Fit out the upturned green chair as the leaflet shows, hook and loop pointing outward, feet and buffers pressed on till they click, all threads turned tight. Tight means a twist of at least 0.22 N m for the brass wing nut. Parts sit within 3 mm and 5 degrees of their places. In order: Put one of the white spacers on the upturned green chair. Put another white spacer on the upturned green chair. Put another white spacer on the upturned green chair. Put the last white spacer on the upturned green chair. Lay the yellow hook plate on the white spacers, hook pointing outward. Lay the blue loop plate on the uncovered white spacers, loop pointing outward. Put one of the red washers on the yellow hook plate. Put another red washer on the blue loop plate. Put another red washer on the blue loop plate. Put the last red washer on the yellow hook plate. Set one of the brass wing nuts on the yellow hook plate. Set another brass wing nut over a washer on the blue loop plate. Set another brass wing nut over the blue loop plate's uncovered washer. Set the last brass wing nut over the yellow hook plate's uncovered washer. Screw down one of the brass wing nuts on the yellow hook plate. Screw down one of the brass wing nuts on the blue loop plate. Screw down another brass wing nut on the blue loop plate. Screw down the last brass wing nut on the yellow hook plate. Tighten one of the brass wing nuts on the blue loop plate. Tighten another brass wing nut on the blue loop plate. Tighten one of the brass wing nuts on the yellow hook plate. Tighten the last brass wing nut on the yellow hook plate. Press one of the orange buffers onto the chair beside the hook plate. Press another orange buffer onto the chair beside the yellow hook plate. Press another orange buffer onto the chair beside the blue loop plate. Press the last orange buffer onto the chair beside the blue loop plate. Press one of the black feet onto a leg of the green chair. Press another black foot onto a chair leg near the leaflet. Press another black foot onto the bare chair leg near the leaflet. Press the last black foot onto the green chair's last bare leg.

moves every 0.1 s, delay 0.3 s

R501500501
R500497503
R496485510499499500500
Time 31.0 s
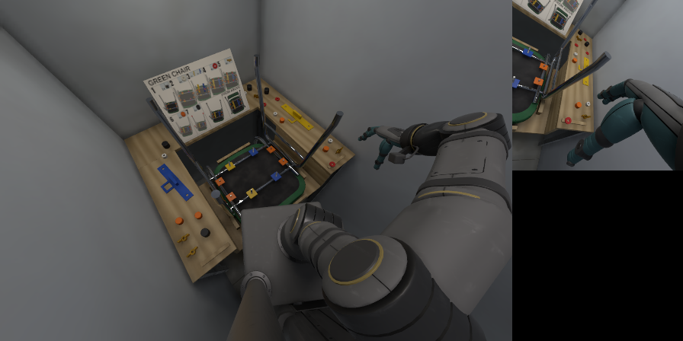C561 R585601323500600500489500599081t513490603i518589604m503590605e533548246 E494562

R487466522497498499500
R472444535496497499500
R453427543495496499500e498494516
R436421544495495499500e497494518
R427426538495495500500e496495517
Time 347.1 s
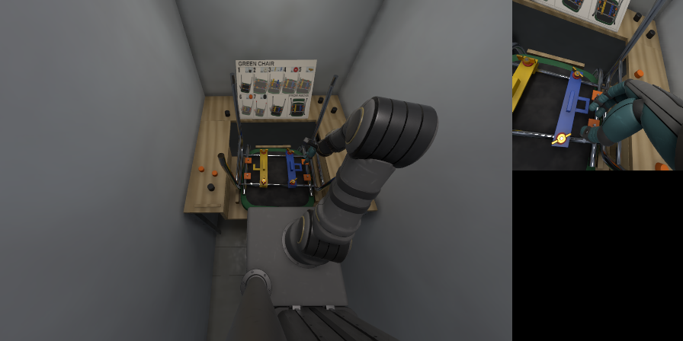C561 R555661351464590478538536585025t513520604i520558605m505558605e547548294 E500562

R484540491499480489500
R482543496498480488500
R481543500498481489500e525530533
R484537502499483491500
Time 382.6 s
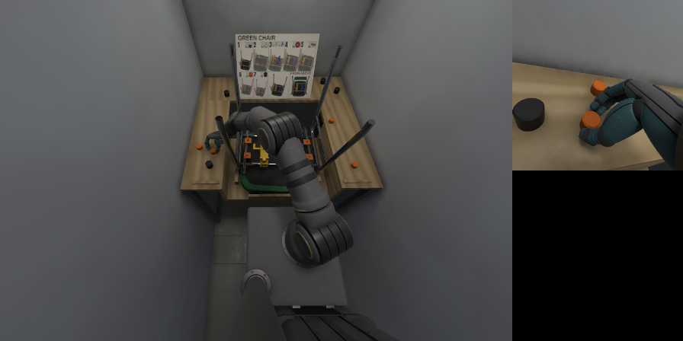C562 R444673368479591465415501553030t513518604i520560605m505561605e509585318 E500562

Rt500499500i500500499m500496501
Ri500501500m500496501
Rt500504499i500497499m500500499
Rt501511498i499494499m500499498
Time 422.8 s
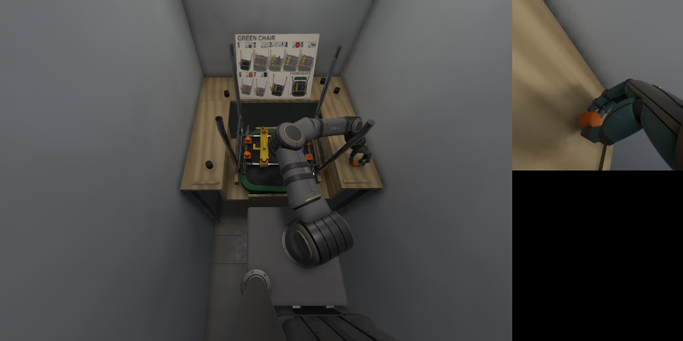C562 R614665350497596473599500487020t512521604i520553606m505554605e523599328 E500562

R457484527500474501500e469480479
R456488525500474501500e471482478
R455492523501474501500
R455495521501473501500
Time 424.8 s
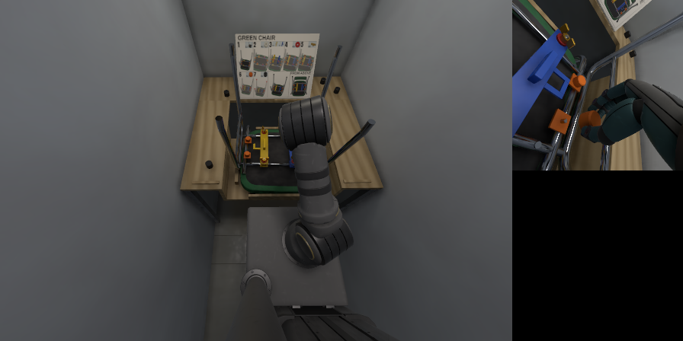C562 R563673369524596491531501595019t512521604i520553606m505554605e518565307 E500562

R500518501
R500510500500495501500
R500504500
hold
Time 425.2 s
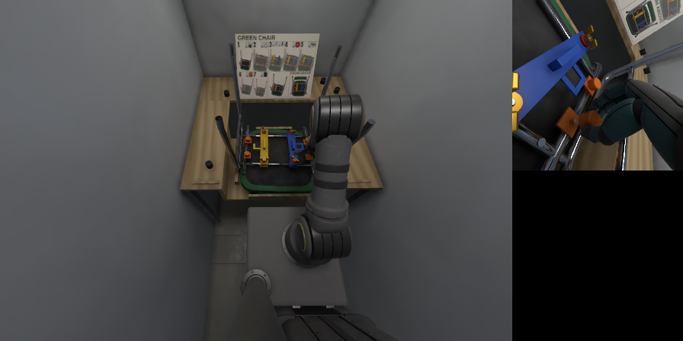C562 R564681370526596494511503599019t512521604i520553606m505554605e533566311 E500562

hold
hold
R501503500502500504500t503515496
R502505500504500507500
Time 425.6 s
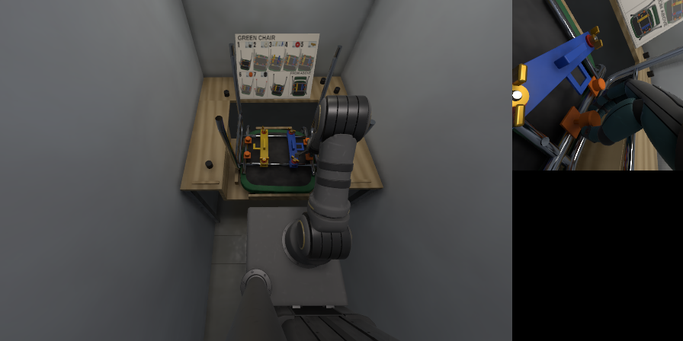C562 R564682370526596495508503600019t512521604i520553606m505554605e537567312 E500562

R502505500504500507500
R501504501503500504500
hold
R500503501
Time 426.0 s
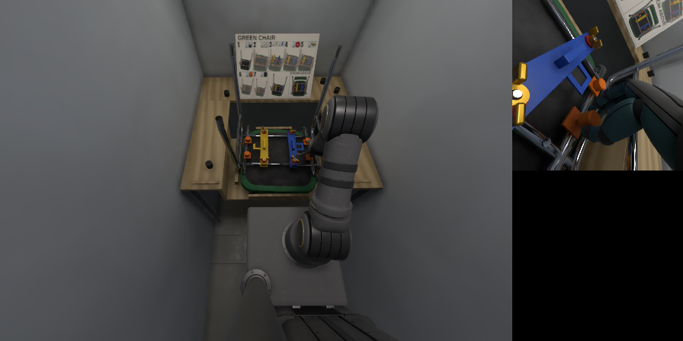C562 R564683370522597497508501600019t513521604i520553606m505554605e540567312 E500562

R500504500
R500505500
R499506500
R499506500
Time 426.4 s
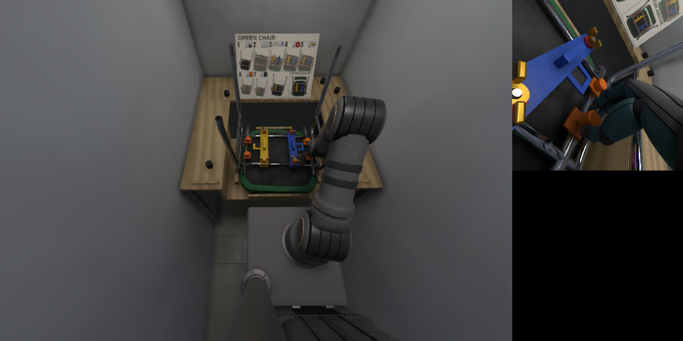C562 R564684370520598499508499600019t513521604i520553606m505554605e544568312 E500562

hold
R500503500
hold
hold
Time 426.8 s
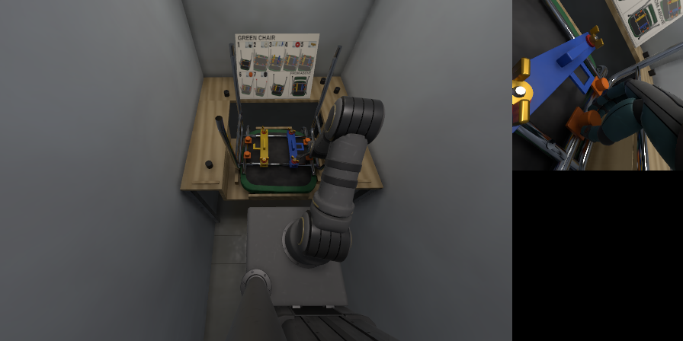C562 R564686370520598500508499600019t513522604i520553606m505554605e544569313 E500562

R500503500499500504500
R501505500498500506500t501511497i499493498m501497499
R501505500497500506500t500504500i500498500m500499500
Rt500499500i500501500m500501500
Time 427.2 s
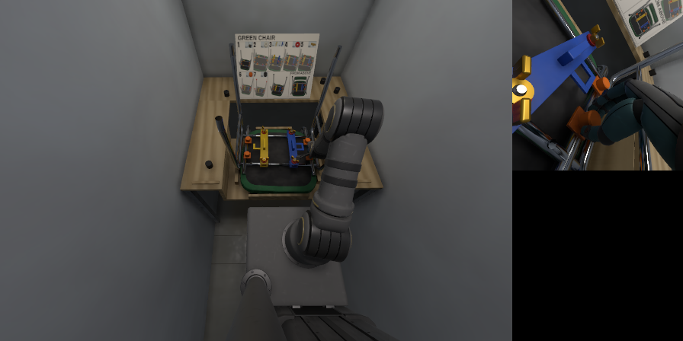C562 R564686370520598499508499600019t513522604i520553606m505554605e544569313 E500562

Rt500498500i500501500
Rt501498500i500502500m500501500
Rt501498500i500502500m500502500
Rt500496500i500504500m500504500
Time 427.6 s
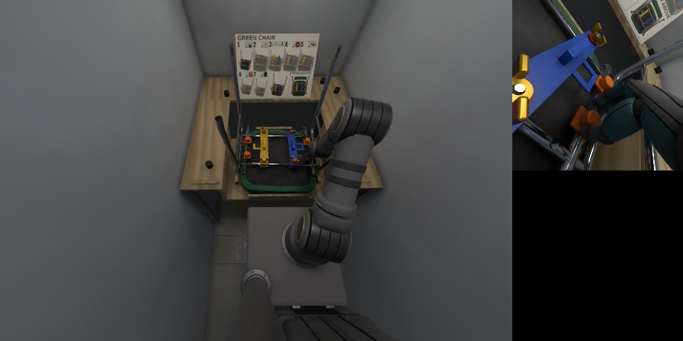C562 R571683371514599497508502600022t512521605i520555606m505555605e555565314 E500562

Rt500498500i500503500
Ri500504500
hold
R500499501t500501500
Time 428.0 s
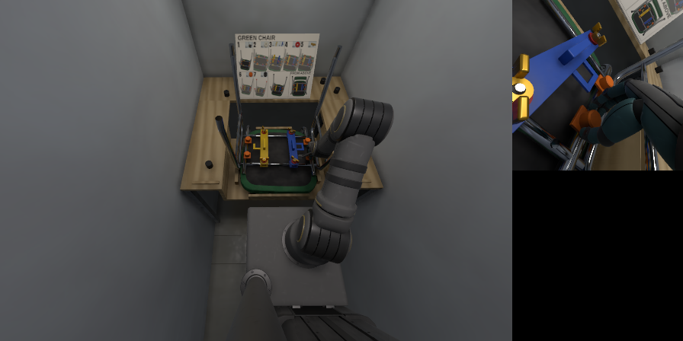C562 R564688370514599497508502600028t513518605i520558606m505558605e549570312 E500562

R501494501i500500499m501501500
R501489502
R501487502
R501488502
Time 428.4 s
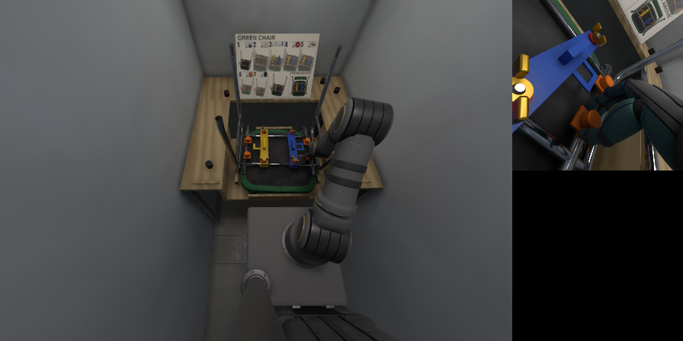C562 R564688370514599497508502600030t513517605i520561606m505560605e549570312 E500562

R501491502
hold
hold
Rt500503500i500498500m500498500
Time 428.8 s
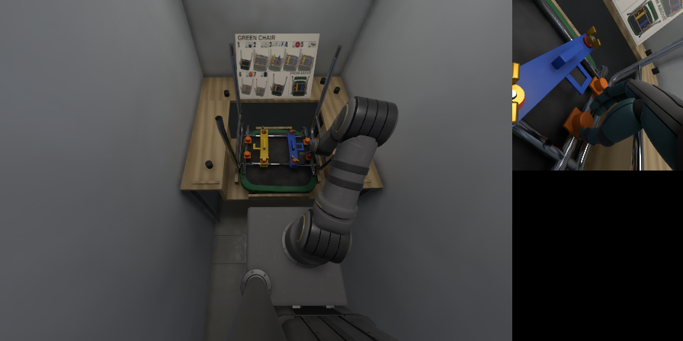C562 R565684371514599497508502600030t513518605i520560605m506561605e548568310 E500562

Rt500505500i500496500m500495500
Rt500505500
Rt500505500i500496500m500495500
Rt500504500i500496500m500495500
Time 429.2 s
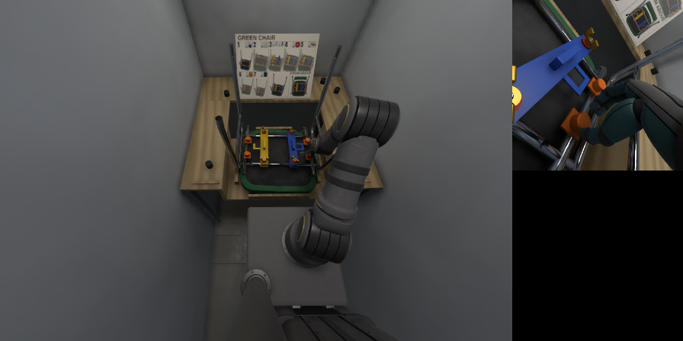C562 R565683371514599497508502600028t513519605i520559605m506560605e548567310 E500562

Rt500504500i500496500m500495500
Rt500504500i500496500m500495500
Rt500504500i500496500m500495500
Rt500504500i500496500m500496500
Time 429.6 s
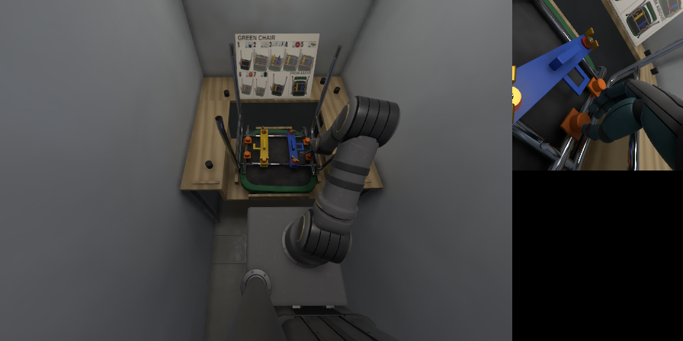C562 R565683371514599497508502600017t513525605i520554605m506553605e548567310 E500562

Rt499504500i500496500
Rt500504499i499499500
Rt500502500i500498500
Rt500503499i499499500m500498500
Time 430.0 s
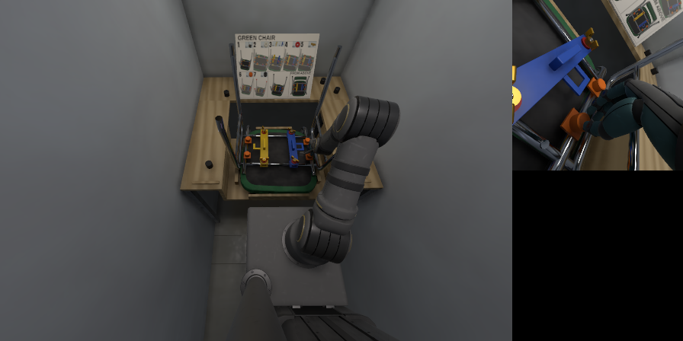C562 R565683371514599497508502600007t513529605i520550605m506548605e548567310 E500562

Rt501507498i499496499m499496499
Rt500499500i500499500m499500500
Rm500501500
Rt499496501
hold
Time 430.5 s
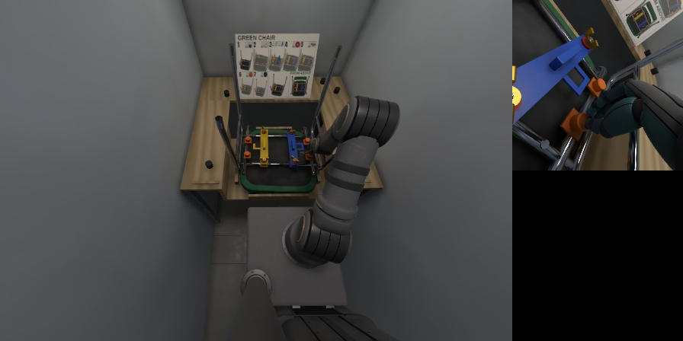C562 R565683371514599497508502600000t513534604i519547605m506546605e548567310 E500562

hold
R500503500
R500505500
R500507500
R500508499
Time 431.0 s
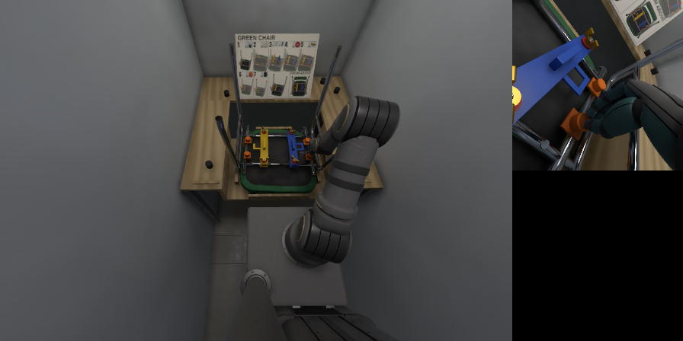C562 R565683371514599497508502600003t513532604i520547605m505547605e548567310 E500562

R500511498
R500513498
R500517497i500502501
R500519497t501500501
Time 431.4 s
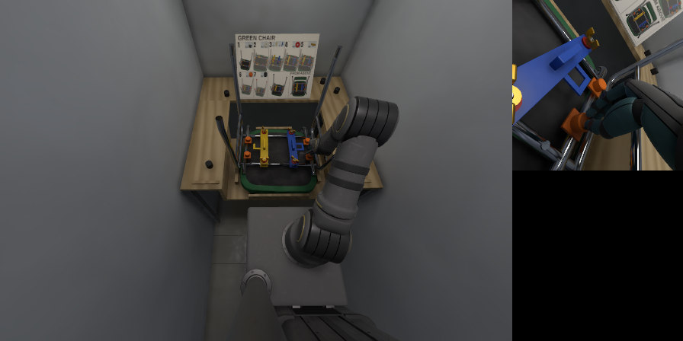C562 R565684371514599498508501600003t512531604i520546605m505547605e549568311 E500562

R500519496499500500500
Ri501503501
R501501502500500500500i501504501m500501500
Ri502504501
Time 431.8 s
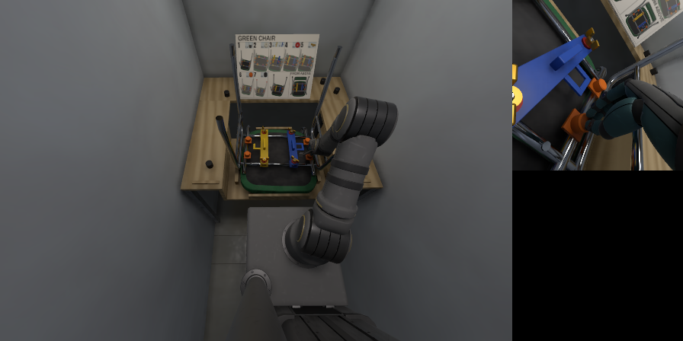C562 R565684372514599498508500600002t511531604i519546605m505547605e549568312 E500562

Rt503499500
R500502501500500500500t503500500i501502501
R500502501i500499500
hold
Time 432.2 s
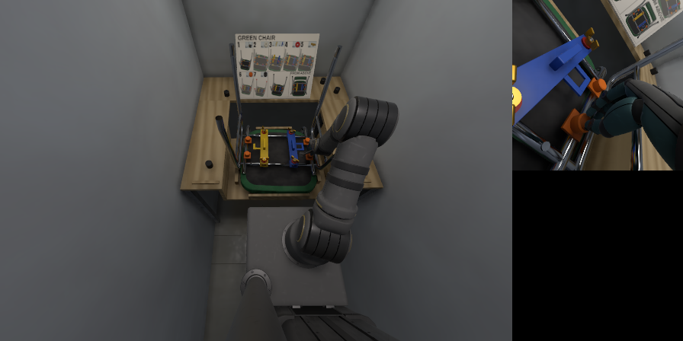C562 R565684372514599498509501600005t512531605i520548605m505547605e548568311 E500562

R499501501i499498499
R499498501t502499500i499501500m500502501
R495489502t502492500i499507500m500508501
R489479503500500501500t501485499i500513500m500513500
R476469506499499502500t499482500i500517500m500517500
R464463508498499503500
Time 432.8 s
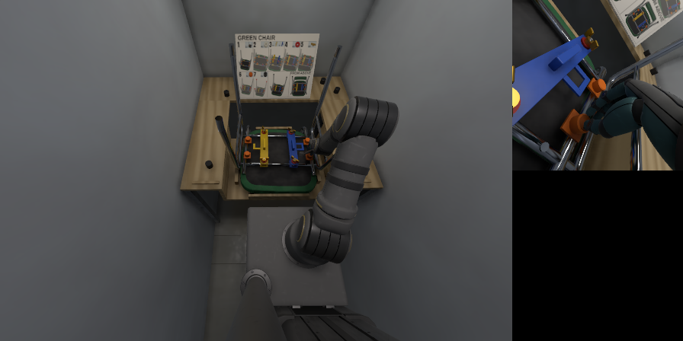C562 R565684372514599498509501600006t514530605i520548605m505549605e548568310 E500562

R452461510498498504500t499493500i500508500m500508500
R444460511498498505500
R439462511498498505500
R437464511498498505500
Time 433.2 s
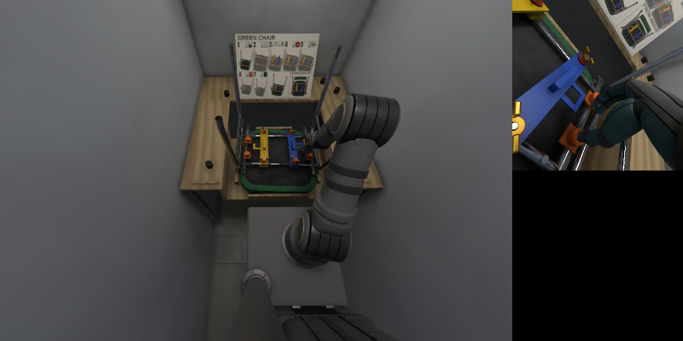C562 R564669374512599497508502600040t513513605i520565606m506565606e550558307 E500562

R435465510498498505500
R435466510498498505500
R434467510498497504500
R434468509498497504500
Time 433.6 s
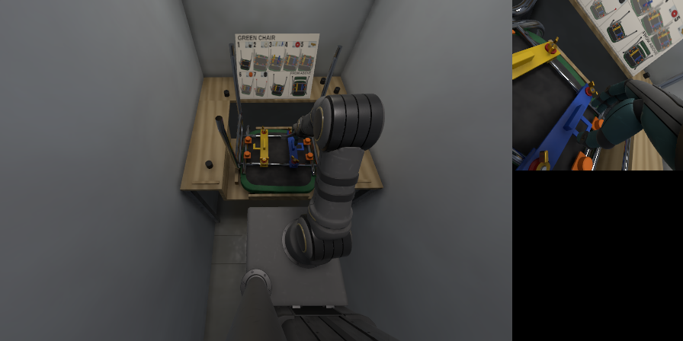C562 R538662376507600496505504600043t513512605i520567606m506567606e532557300 E500562

R433468508498497503500
R433468508498497503500
R433468506499497503500
R434468505499496502500
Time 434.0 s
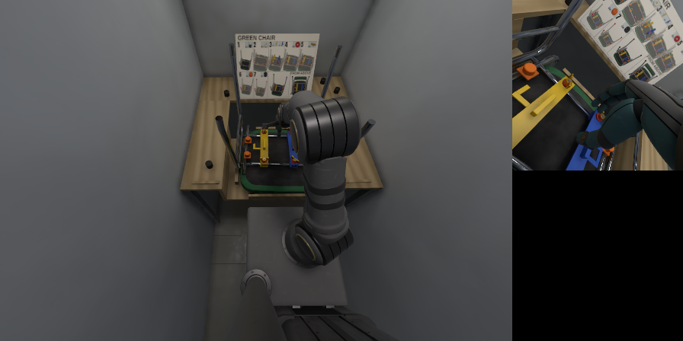C562 R518652379502600494502506600043t513512605i520567606m506567606e521556295 E500562

R434468503499496501500
R434467502500495500500
R435466499500495499500
R435466495500494498500
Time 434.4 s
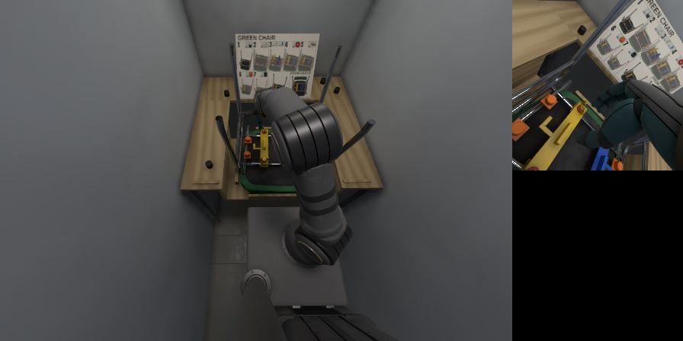C562 R497642381500600492499508600043t513512605i520567606m506567606e513556291 E500562

R434467491501493497500
R435469486501492496500
R436475478502490494500
R438484469503490493500
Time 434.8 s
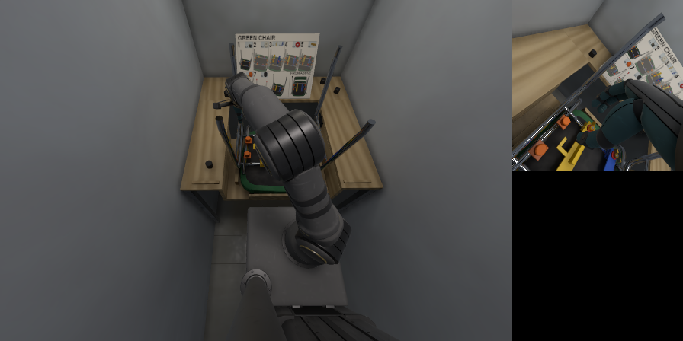C562 R476631381502600492493508599043t513512605i520567606m506567606e507558289 E500562

R445502461503490493500
R453519456503491494500
R465537456502492497500
R474548458502493499500
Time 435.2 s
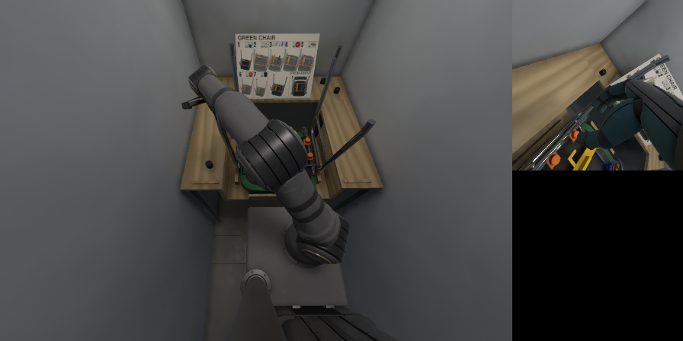C562 R456623373509599495483507598043t513512605i520567606m506567606e501560286 E500562

R482557461501495502500e484506478
R486561464501496503500e481509480
R491562469501497503500
R494558475500498503500
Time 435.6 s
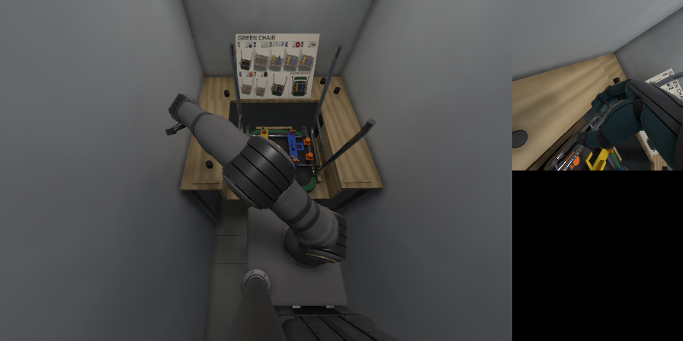C562 R445634360513599499475505597043t513512605i520567606m506567606e496561280 E500562

R497549483500498503500
R499538490
R500524495
hold
